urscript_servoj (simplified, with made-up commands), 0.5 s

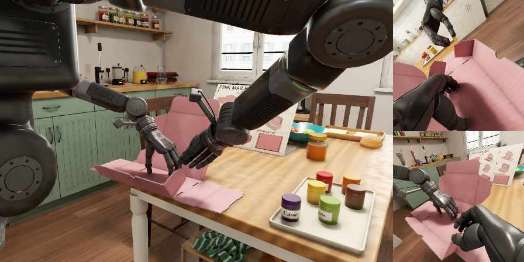R joints 73 56 -117 110 2 -1 121, 369 -97 112, -24 66 -71, 94 34 0, 12, tips 15 33 124, 21 61 126, 4 60 125, -13 61 121, -27 63 109. L joints 58 31 -90 79 95 -39 -51, 437 53 17, 1 -1 -100, -9 100 -1, 76, tips 15 -1 124, 21 -92 125, 4 -92 125, -12 -93 122, -27 -93 108. Torso joints 351. Base. Camera -186 -553 353, 78 58 -22, 60 -80 1
right: servoj([1.2757, 0.9806, -2.0367, 1.9147, 0.0280, -0.0233, 2.1108])
right: rq_move(224)
right: set_thumb([0.015, 0.033, 0.124])
right: set_index([0.021, 0.061, 0.126])
right: set_middle([0.004, 0.060, 0.125])
right: set_ring([-0.013, 0.061, 0.121])
right: set_little([-0.027, 0.063, 0.109])
left: servoj([1.0163, 0.5361, -1.5749, 1.3779, 1.6532, -0.6874, -0.8829])
left: rq_move(53)
left: set_thumb([0.015, -0.001, 0.124])
left: set_index([0.021, -0.092, 0.125])
left: set_middle([0.004, -0.092, 0.125])
left: set_ring([-0.012, -0.093, 0.122])
left: set_little([-0.027, -0.093, 0.108])
set_torso([0.351])
set_base([0.000, 0.000, 0.0000])

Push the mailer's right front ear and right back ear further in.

right: servoj([1.2780, 1.0073, -1.9860, 1.8210, 0.0911, -0.0243, 2.1421])
right: rq_move(223)
right: set_middle([0.004, 0.059, 0.125])
left: servoj([1.0015, 0.5312, -1.5808, 1.3599, 1.6532, -0.6839, -0.8915])
left: rq_move(48)
left: set_thumb([0.017, -0.001, 0.124])
left: set_middle([0.003, -0.095, 0.126])
left: set_little([-0.027, -0.094, 0.107])
set_base([0.000, 0.000, 0.0001])
